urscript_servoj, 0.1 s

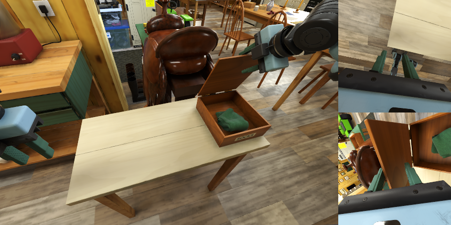R joints 122 58 -76 105 68 -68 -52, 637 -288 266, 70 15 -70, -69 -15 -71, 50. L joints 142 69 -95 135 -73 96 80, 359 286 204, 0 0 -100, 24 -97 0, 40. Torso joints 369. Base. Head -3 47. Camera 207 -5 490, 68 -4 -73, -5 -100 0
servoj([2.1223, 1.0111, -1.3315, 1.8366, 1.1871, -1.1812, -0.9131]) # right
rq_move(140) # right
servoj([2.4756, 1.2060, -1.6561, 2.3478, -1.2825, 1.6709, 1.3912]) # left
rq_move(162) # left
set_torso([0.369])
set_base([0.000, 0.000, 0.0000])
set_head([-0.0530, 0.8213])

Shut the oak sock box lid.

servoj([2.0405, 1.1954, -1.3201, 2.0163, 1.1229, -1.0732, -0.8731]) # right
servoj([2.4768, 1.2055, -1.6558, 2.3479, -1.2821, 1.6723, 1.3918]) # left
set_base([0.000, 0.000, -0.0001])
